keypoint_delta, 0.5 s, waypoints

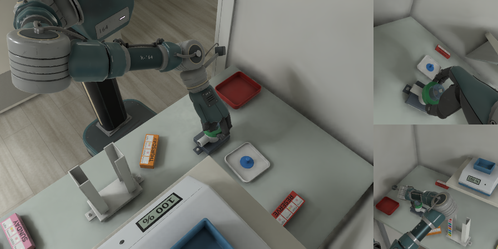R 71 661 459, 0 100 0, 63 0 -77, 51, tips 15 13 125, 24 79 125, 6 79 125, -10 40 60, -21 40 54. Camera 738, -1 82 57, 100 1 0

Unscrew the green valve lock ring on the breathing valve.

R502499499488501445511500553t501520497i499493499m500492498r500501497l500501497
